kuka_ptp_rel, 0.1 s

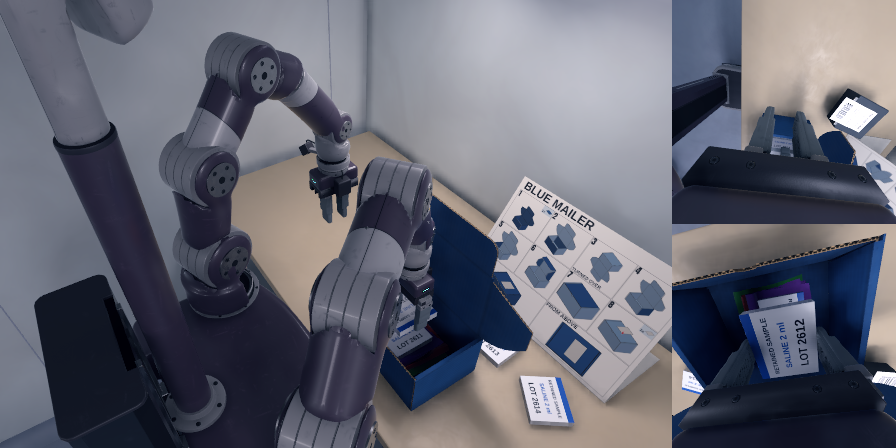R joints -37 40 19 89 0 32 37, 403 67 117, -1 -1 -100, 0 100 -1, 83. L joints 19 5 26 109 0 40 -109, 367 297 246, -1 0 -100, 100 0 -1, 28. Torso joints 807. Base. Camera -62 -437 951, 38 65 -66, 85 -53 -3

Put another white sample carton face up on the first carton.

R: PTP_REL {A1 -0.15, A2 1.94, A3 0.48, A4 -1.15, A5 0.00, A6 -1.28, A7 0.15}
R: GRIP(80.0)
